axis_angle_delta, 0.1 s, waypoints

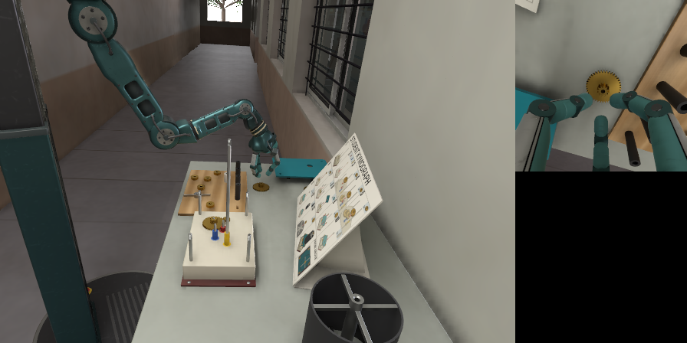R 554 -95 67, 7 3 -100, -79 62 -4, 26, tips 0 -21 152, 19 11 152, -18 11 152. Base. Camera -30 -979 586, 48 76 -44, 86 -51 6

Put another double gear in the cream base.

position: 0.0 0.0 -3.5; rotation: 0.42 0.06 -0.90 0.5; gripper: 2.6; thumb: 0.0 0.0 0.0; index: 0.0 0.0 0.0; middle: 0.0 0.0 0.0
base: 0.0 0.0 0.0
